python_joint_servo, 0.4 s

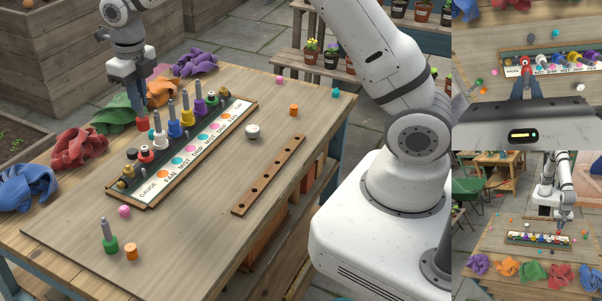R joints -18 33 87 0 60 11, 623 180 216, 0 0 -100, 12 -99 0, 14. Torso joints 537. Base. Camera -104 746 752, 51 -61 -61, -78 -62 -4
arm.servo_j([-0.309, 0.581, 1.511, -0.002, 1.053, 0.192])
arm.gripper.move(0.014)
torso.move(0.537)
base.move(0.000, 0.000, 0.000)

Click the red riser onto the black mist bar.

arm.servo_j([-0.316, 0.643, 1.545, 0.002, 0.952, 0.197])
arm.gripper.move(0.000)
